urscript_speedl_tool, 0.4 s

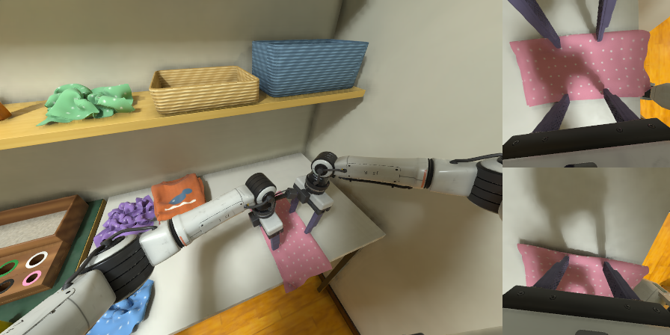R 183 556 356, -10 99 -5, 42 0 -91, 84. L 59 558 299, 14 99 7, 42 1 -91, 84. Base. Head -12 40. Camera 1376, 0 64 77, 100 0 0

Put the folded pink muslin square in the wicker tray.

speedl(in_tool([0.004, 0.000, 0.034, -0.01, 0.01, -0.01]), a=5) # right
rq_move(88) # right
speedl(in_tool([-0.003, 0.000, 0.031, 0.00, -0.01, 0.00]), a=5) # left
rq_move(88) # left
set_base([0.000, 0.000, 0.000])
set_head([0.00, 0.00])
